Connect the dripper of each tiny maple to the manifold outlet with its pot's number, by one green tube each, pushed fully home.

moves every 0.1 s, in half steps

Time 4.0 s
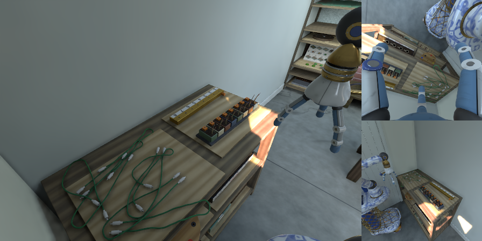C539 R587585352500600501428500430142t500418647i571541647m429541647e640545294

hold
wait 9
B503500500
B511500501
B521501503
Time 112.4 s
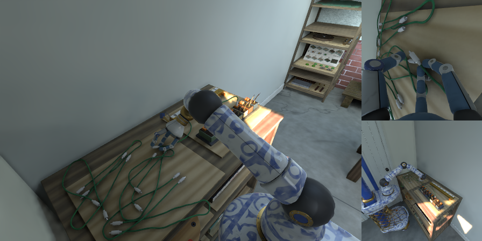C539 R472662409435567464559574532027t500453647i508505647m492502647e516575364

Rm498508502
Rm499506501
hold
R500506498500506500500
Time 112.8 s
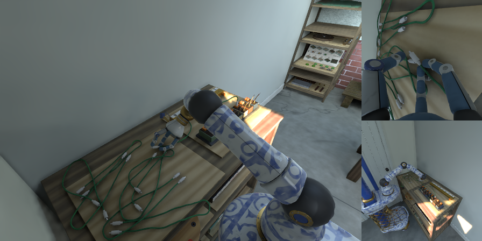C539 R472662409435567464559574532027t500453647i508505647m492502647e516575364

R500506498500514500500
R500504498502522500500
R502504496502524500500m498504502
R502504496500520500500
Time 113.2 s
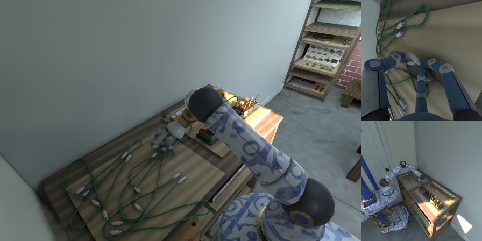C539 R472662409431567474563574524026t500453647i508505647m493502646e516571360

R500506498500512500500
R500506500500506500500m498504501
hold
hold
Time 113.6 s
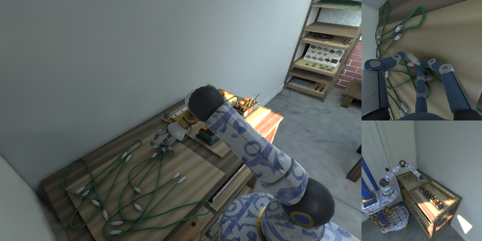C539 R472663409429567477564574520026t500453647i508505647m493501646e516570359

hold
hold
Rt500507501
Rt500504502
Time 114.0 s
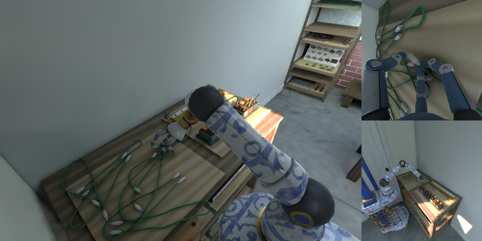C539 R472663409429567477564574520024t500457648i508505647m493501646e516570359

Rt500504502
Rt500506501
Rt500508500
Rt500508500
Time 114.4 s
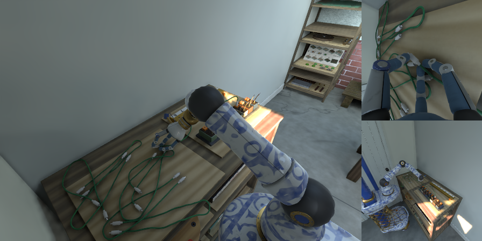C539 R472663409429567477564574520019t500464649i508505647m493501646e516570359

Rt500508500
Rt500508500
Rt500508499
Rt500509499
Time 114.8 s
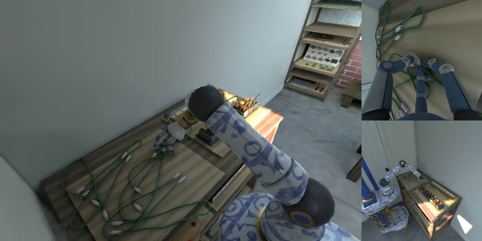C539 R472663409429567477564574520012t500474649i508505647m493501646e516570359

Rt500509498
Rt500507499
Rt500507498
Rt500508497
